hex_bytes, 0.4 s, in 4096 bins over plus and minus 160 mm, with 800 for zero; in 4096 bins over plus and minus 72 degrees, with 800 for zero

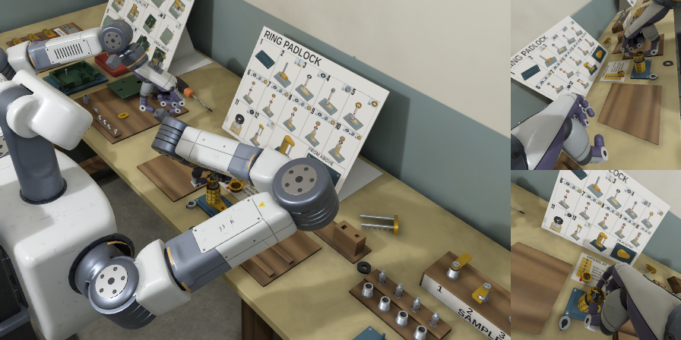R -86 877 1006, -8 99 13, 85 0 52, 17, tips 17 24 107, 17 68 108, 7 44 63, -10 42 56, -22 42 51. L -227 844 1228, -1 99 -16, -100 0 8, 22, tips 17 -21 106, 17 -73 107, 6 -43 74, -10 -40 66, -21 -39 59. Base. Camera 952, 1 64 77, 100 -1 0

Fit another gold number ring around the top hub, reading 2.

7F380D8487EE8117C5FBC800800800800800800800800800800800800800800800800800800800800800C5C800800800800800800800800800800800800800800800800800800
